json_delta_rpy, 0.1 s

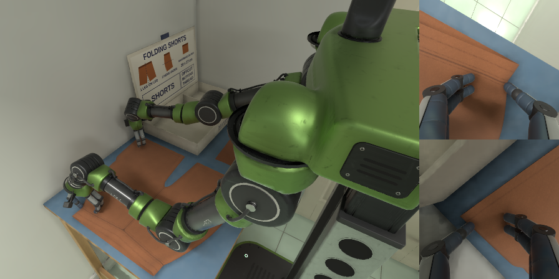R 793 -113 22, -1 0 -100, -87 50 0, 50, tips 0 -34 145, 12 33 147, -12 33 147. L 682 270 23, -1 0 -100, 93 38 -1, 50, tips 0 34 145, 12 -33 147, -12 -33 147. Base. Camera 29 505 822, 38 -66 -65, -85 -52 2

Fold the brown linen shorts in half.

{"right": {"position": {"x": -0.3, "y": 0.1, "z": -0.9}, "grip": 0.40}, "left": {"position": {"x": 0.0, "y": -0.4, "z": -0.7}}}
